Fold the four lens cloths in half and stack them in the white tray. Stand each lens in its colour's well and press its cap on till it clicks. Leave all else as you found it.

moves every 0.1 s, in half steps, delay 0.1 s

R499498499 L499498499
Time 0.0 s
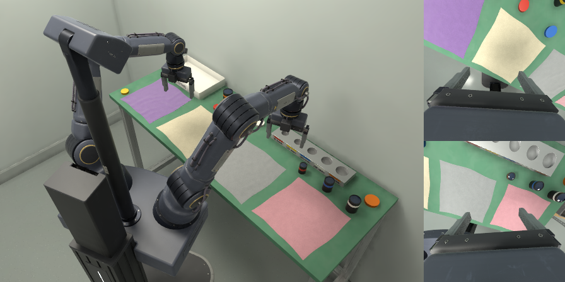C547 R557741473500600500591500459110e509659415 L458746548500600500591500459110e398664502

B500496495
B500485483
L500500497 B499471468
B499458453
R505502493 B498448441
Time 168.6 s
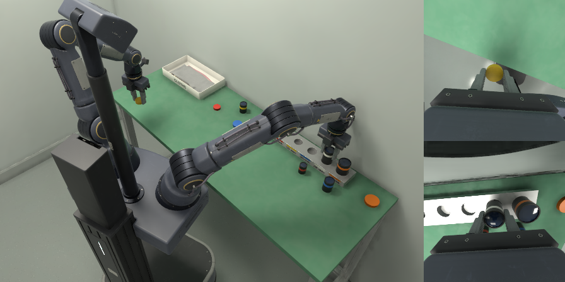C547 R606778489500600500567500426041e545692448 L412764559500600501586501449038e370657513

R497506500
R497506500
R497508500
R499508499e506510495
R499506499
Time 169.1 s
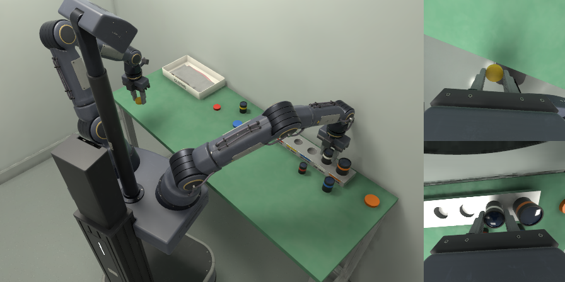C547 R606781489500600500567500426041e546694448 L412764559500600501586501449038e370657513

R499506499
R497506500
R497508500
R499504499
R499496499
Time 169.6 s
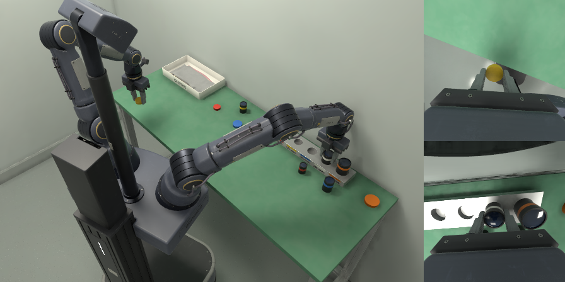C547 R606783489500600500567500426041e546694448 L412764558500600501586501449038e370657513

hold
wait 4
R497498500500500500515
R497498500500500500509
hold
hold
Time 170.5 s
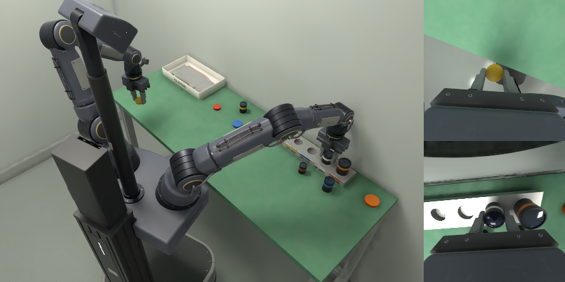C547 R606783489500600500567500426041e546694448 L412764558500600501586501449038e370657513

hold
hold
hold
hold
hold
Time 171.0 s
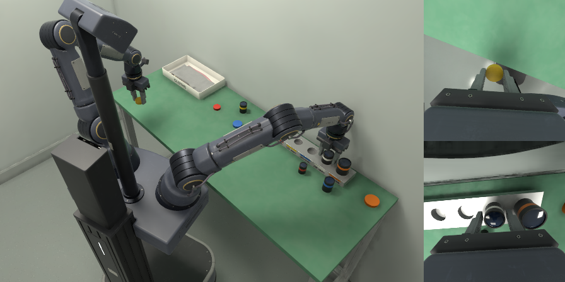C547 R606783489500600500567500426050e546694448 L412764558500600501586501449038e370657513

hold
R499488499
R499474499
R497456500
R496444496
R495446486
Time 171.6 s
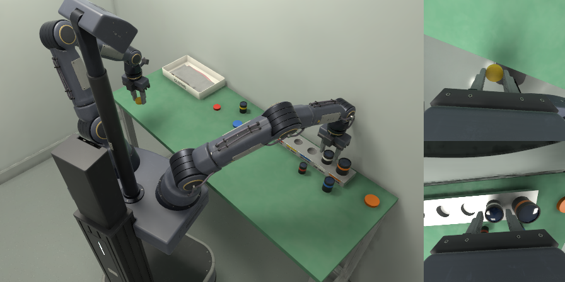C547 R606776489500600500567500426050e544691447 L412764559500600501586501449038e370657513

R495452470
R490472450
R488488433
R487498426
R487498423
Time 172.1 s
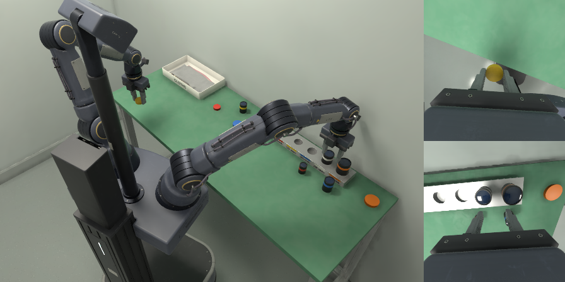C547 R604769477500600500567500426050e541685441 L412764558500600501586501449038e370657513

R487498426
R488504430500502500500
R490518450
R493532468
R495534486
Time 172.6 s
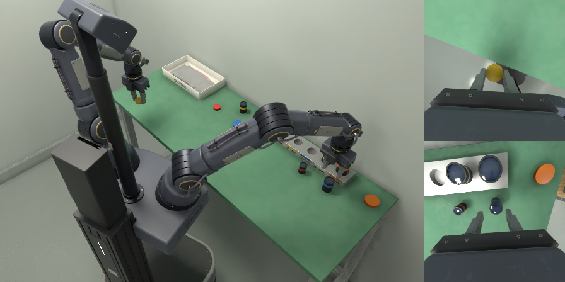C547 R602772461500600500566500425050e536680432 L412764558500600501586501449038e370657513

R496526496
R497512500
hold
hold
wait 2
R499502499
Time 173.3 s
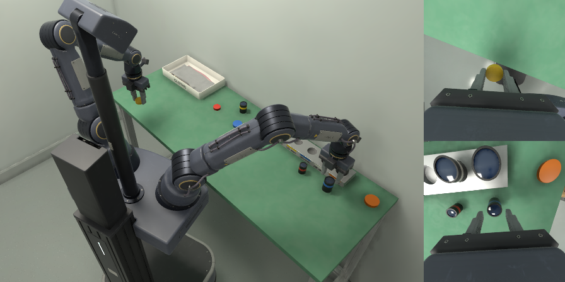C547 R601777460500600500566500425050e538682432 L412764558500600501586501449038e370657513

R499506499
R499512499500498500500
R499516499
R499520499
R499520499
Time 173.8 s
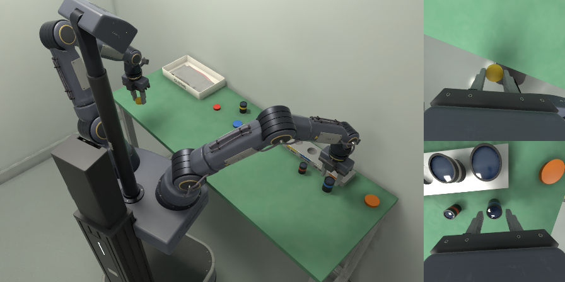C547 R602781460500600500567500426050e539683432 L412764558500600501586501449038e370657513

R499518499
R499518499
R497518500
R497518500
R497514500
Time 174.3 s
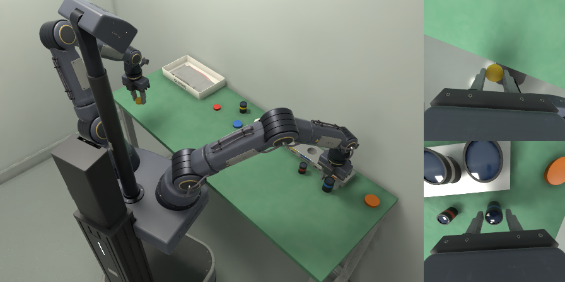C547 R602786460500600500567500426050e541686433 L412764558500600501586501449038e370657513

R499508499
R499502499
hold
R497498500500500500460
R497498500500500500460
R497498500501500499460
hold
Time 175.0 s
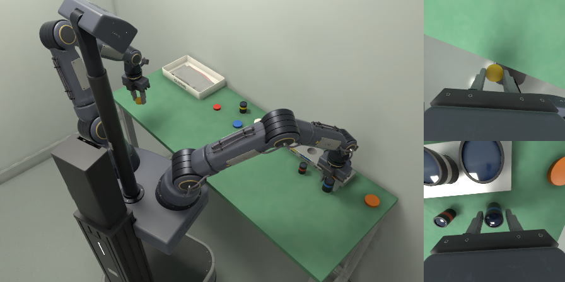C547 R602788460500600500567500426050e541686433 L412764558500600501586501449038e370657513

R499498499500500500500
R499498499500500500463
hold
hold
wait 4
R497490500
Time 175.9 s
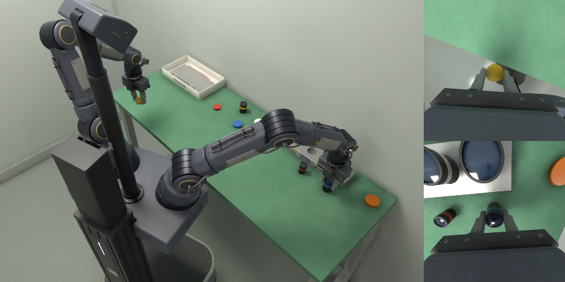C547 R602788460500600500567500426037e541686432 L412764558500600501586501449038e370657513

R497480500
R499466499e492490491
R499454499
R499442499
R497432503
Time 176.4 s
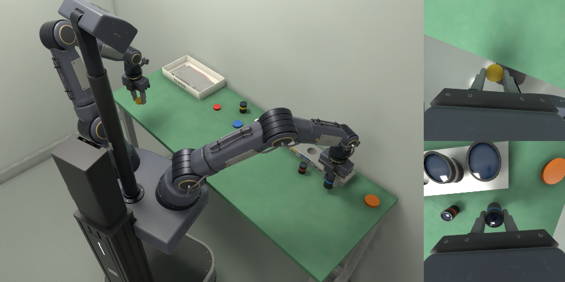C547 R602780459500600500567500426037e539684431 L412764558500600501586501449038e370657513

R496428504499500501500
R492434510
R487456530
R479478554
R472492565
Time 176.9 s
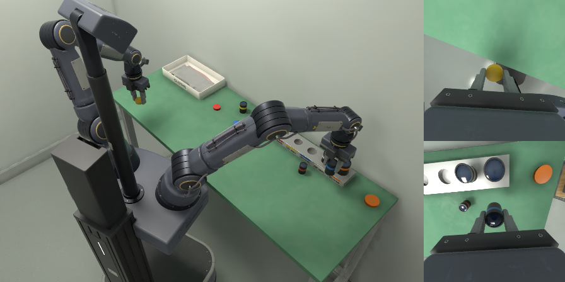C547 R600765464500600500567500426037e534678432 L412764558500600501586501449038e370657513

R471496569
R471498572
R473498572
R482498573
R490496573
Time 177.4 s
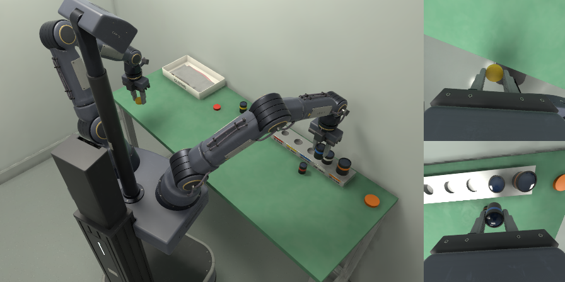C547 R593765483500600500567500426037e534678439 L412764559500600501586501449038e370657513

R499498576
R503500572
R504516558
R502530536
R501540516
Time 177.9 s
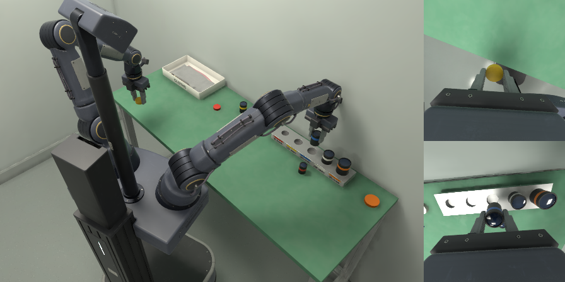C547 R594769502499600499567500426037e539685452 L412764559500600501586501449038e370657513

R498538504
R497530500e511514498
R496520498
R499510499
R499502499
